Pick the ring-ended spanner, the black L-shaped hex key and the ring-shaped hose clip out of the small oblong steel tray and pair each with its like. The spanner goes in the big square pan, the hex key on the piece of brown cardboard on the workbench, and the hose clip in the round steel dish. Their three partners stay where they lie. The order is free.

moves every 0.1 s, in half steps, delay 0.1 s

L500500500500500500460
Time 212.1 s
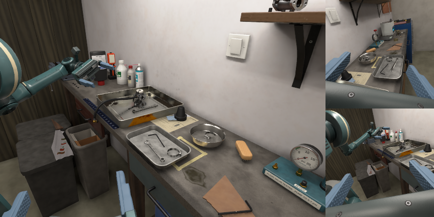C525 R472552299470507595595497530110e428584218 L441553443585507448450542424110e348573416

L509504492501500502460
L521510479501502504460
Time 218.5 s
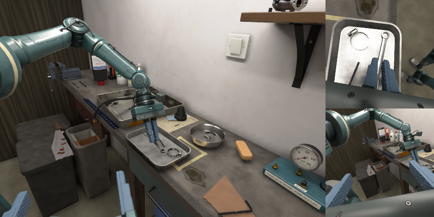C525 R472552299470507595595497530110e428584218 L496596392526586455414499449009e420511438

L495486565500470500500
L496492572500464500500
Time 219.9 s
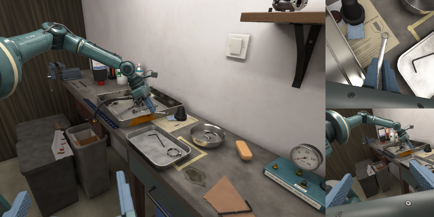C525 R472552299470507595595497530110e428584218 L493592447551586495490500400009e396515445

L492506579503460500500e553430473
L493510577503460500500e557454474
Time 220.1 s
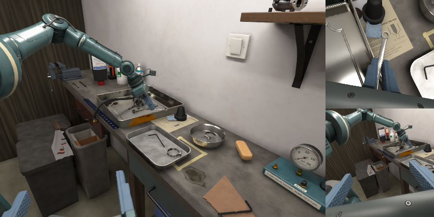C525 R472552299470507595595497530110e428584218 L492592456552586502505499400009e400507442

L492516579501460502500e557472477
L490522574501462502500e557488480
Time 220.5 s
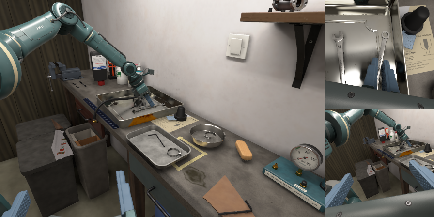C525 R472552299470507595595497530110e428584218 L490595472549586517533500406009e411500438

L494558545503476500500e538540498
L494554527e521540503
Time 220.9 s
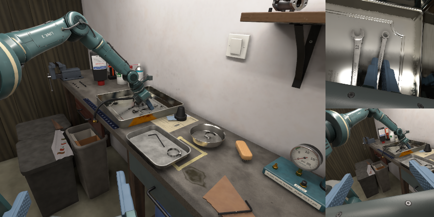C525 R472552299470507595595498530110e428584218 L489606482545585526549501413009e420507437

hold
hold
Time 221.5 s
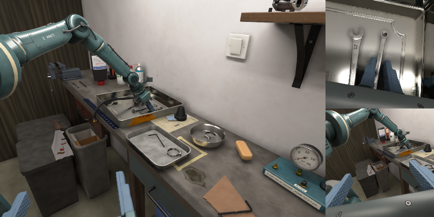C525 R472552299470507595595497530110e428584218 L489607482545585526550501413018e420508437

L500478497
L500458497500504500500
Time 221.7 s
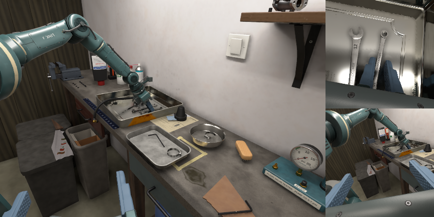C525 R472552299470507595595497530110e428584218 L489607482545585526550500413018e420508437

L502430496500514500500
L502406493500524500500
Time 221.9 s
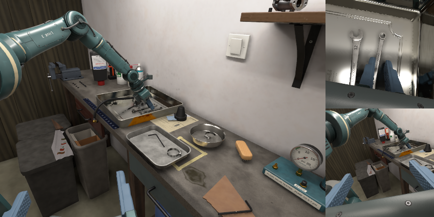C525 R472552299470507595595498530110e428584218 L489602482545585526549501413018e419505436

L502392487497532500500
L500392482497534500500
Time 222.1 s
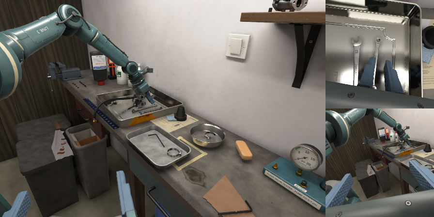C525 R472552299470507595595497530110e428584218 L489592481547585522541501409018e413500437

L499392469498534501500
L498402454500534500500
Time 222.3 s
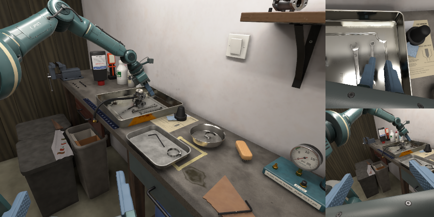C525 R472552299470507595595497530110e428584218 L489580480550586515530500404018e405497438

L492432430500534500500e460460487
L488466410498532501500
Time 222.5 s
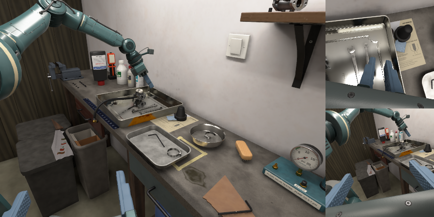C525 R472552299470506595595497530110e428584218 L489570475551586509518500402018e400493437

L489492420498524501500
L493506443500514500500
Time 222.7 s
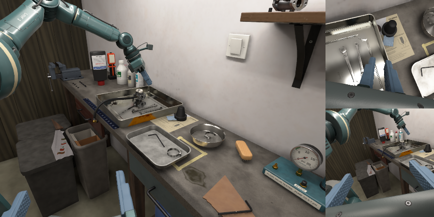C525 R472552299470507595595497530110e428584218 L487565463551586502503500400018e395488435

L496508471
L499502490
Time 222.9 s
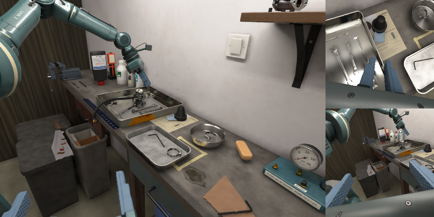C525 R472552299470507595595497530110e428584218 L486566459551586500500500400018e395487435

hold
hold
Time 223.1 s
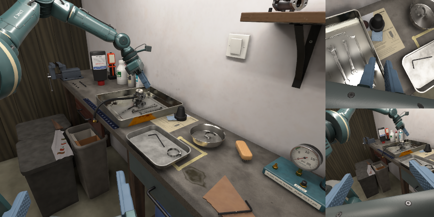C525 R472552299470507595595497530110e428584218 L486566458551586500499500400018e395487434

hold
L500502497497502500500
L499508490496504501500
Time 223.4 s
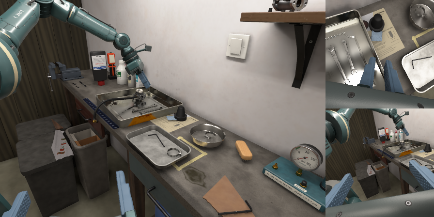C525 R472552299470507595595497530110e427584218 L486566458551586500499500400018e395487434

L500516482495506504500e498518510
L498526470494510505500e496528517
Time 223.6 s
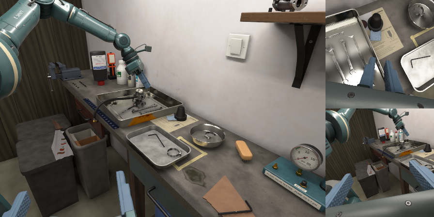C525 R472552299470507595595497530110e427584218 L486567457551586498498498400018e394488435

L497532460491514505500e491540521
L498536452488518505500e491550523
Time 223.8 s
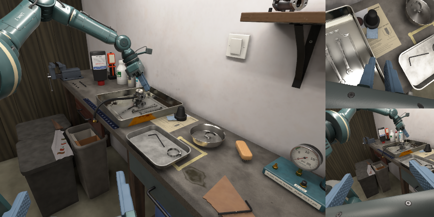C525 R472552299470507595595497530110e428584218 L486570454549587494495496400018e394491437

L498538443490520506500e491560526
L500536436490524506500e495572528
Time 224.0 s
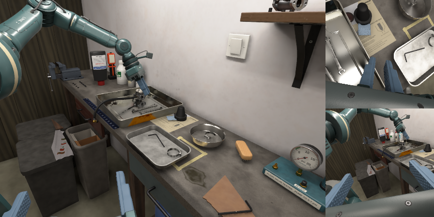C525 R472552299470507595595498530110e428584218 L485575447546588486487491401018e393499441

L502536432491526505500e495580525
L505536432493526504500e500586521
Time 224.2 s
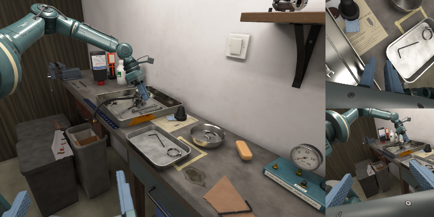C525 R472552299470507595595497530110e428584218 L485578442543588480480488403018e392503442

L509530431494524502500e502594517
L513524433498524501500e509598511
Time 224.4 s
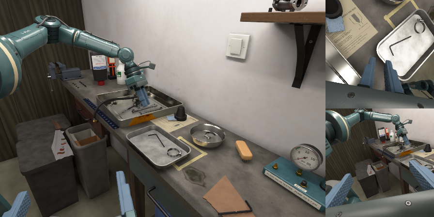C525 R472552299470507595595498530110e428584218 L486582435539588474471485405018e392512444

L517520437502522499500e517604504
L521516445505518496500e517606496
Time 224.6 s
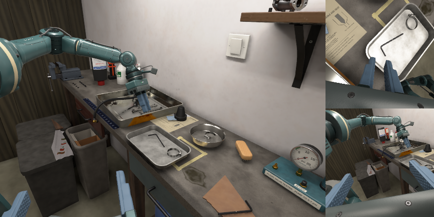C525 R472552299470507595595497530110e427584218 L487584427536588470463484409018e393523446

L531504447505516493500e528604486
L530500453508510493500e534600478
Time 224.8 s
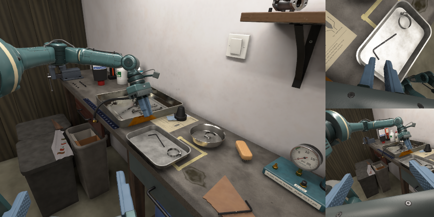C525 R472552299470507595595497530110e428584218 L490587420535588468455486412018e397540444

L534494460509506492500e536594471
L535492464508502491500e541588465
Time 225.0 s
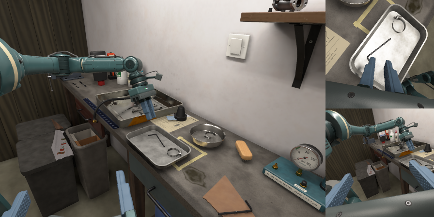C525 R472552299470507595595497530110e428584218 L492586416536588469452489413018e399545443

L535486470508496491500e541580459
L533484474506492492500e543572455
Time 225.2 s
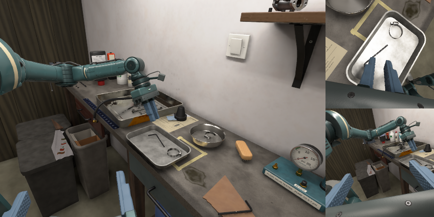C525 R472552299470507595595497530110e428584218 L496586412538588471451493413018e403555439

L530482479505490493500e543560455
L525482483505490493500e540552455
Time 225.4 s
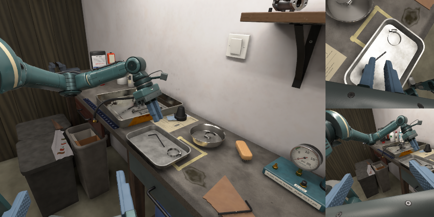C525 R472552299470507595595497530110e428584218 L500584409542587474453496412018e408563434

L521482484503490495500e536544456
L517484486502488496500e531536460
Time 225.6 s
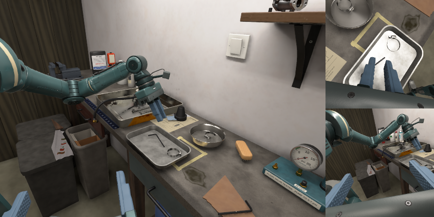C525 R472552299470507595595497530110e428584218 L503582407545587478458499409018e414571427

L512486490500490497500e526526466
L510490494500492497500e520520474
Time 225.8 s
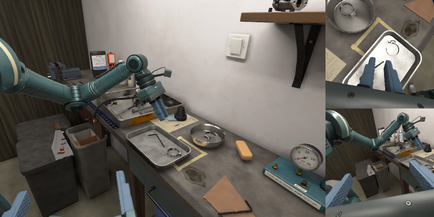C525 R472552299470507595595497530110e427584218 L505580405547586480462500408018e417574423

L506494495500494500500e516514481
L503498497500496500500e509508489
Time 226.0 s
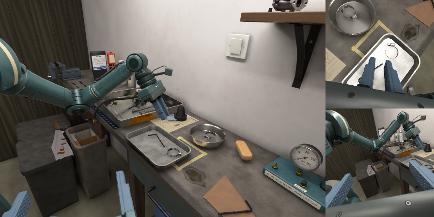C525 R472552299470507595595497530110e427584218 L505579405548586481464500407018e418575422

L502498499
hold
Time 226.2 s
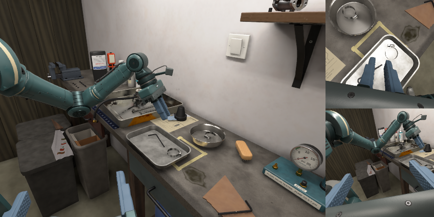C525 R472552299470507595595498530110e428584218 L506579405548586482465500406018e419576421

hold
hold
L503510495500494500500e504514480
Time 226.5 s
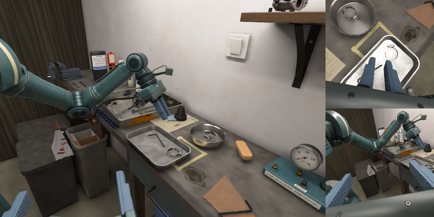C525 R472552299470507595595497530110e428584218 L506579405548586482465500406018e419576421

L509522489500486500500e512536453
L514534483500476500500e523560414
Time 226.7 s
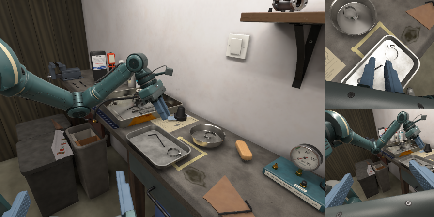C525 R472552299470507595595497530110e427583218 L506580404549586483468500405018e420579416

L517542480500468500500e526566390
L517548477500464500500e523560377
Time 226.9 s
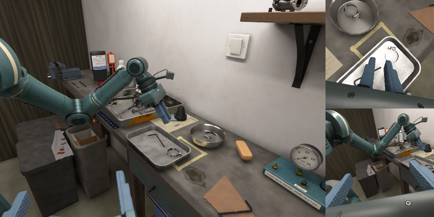C525 R472552299470507595595497530110e427584218 L507583403550586487475500403018e421583411

L517548477500462500500e517548374
L516548478500462500500e514534376
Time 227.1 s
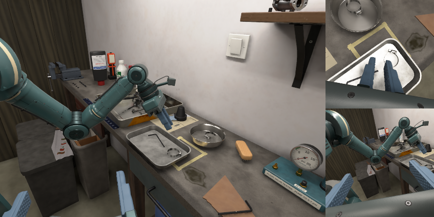C525 R472552299470507595595497530110e428584218 L509588400551586493487500401018e424590398

L516544478501464502500e510522383
L511538480501472502500e505512405
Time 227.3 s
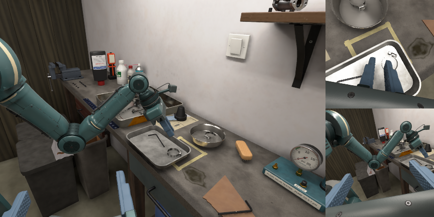C525 R472552299470507595595497530110e428584218 L511595397552586502504499400018e426594379

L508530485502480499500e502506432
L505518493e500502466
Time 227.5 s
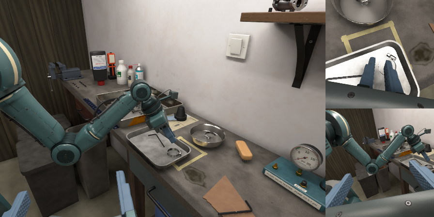C525 R472552299470507595595497530110e428584218 L512598395551586506512500401018e426595374

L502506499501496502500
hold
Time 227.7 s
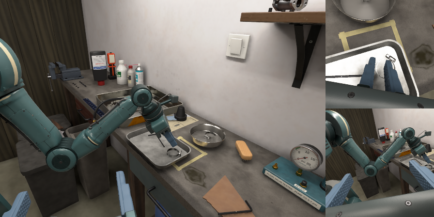C525 R472552299470507595595497530110e428584218 L513600394551586508516500401018e426595369

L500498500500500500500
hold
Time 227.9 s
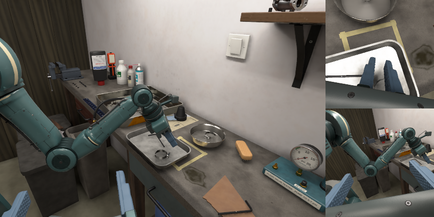C525 R472552299470507595595497530110e428584218 L513600394550586509517501401018e426595369

L494500500
L482502494e489506475
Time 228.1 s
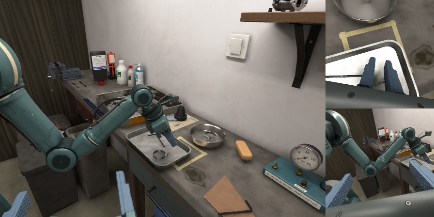C525 R472552299470507595595497530110e427584218 L513600394551586509517500401018e426595369

L468504491499500498500e483508456
L458506489e475510450
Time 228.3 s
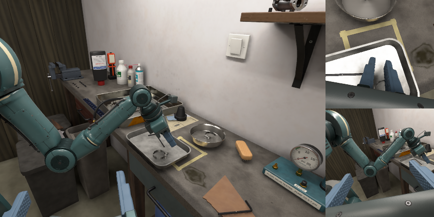C525 R472552299470507595595498530110e427584218 L511600394551586509517500401018e425596367

L464512492e476508460
L478518496
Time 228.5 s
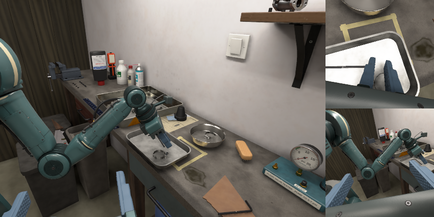C525 R472552299470507595595497530110e427584218 L507601393551585508517500401018e422597362

L493520498
L498520501
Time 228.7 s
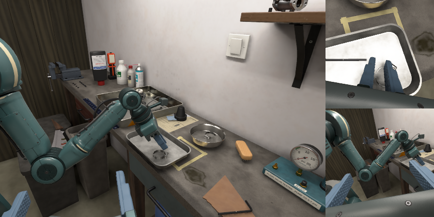C525 R472552299470507595595497530110e428584218 L504603392551585508517500401018e419598359

L500518500
hold
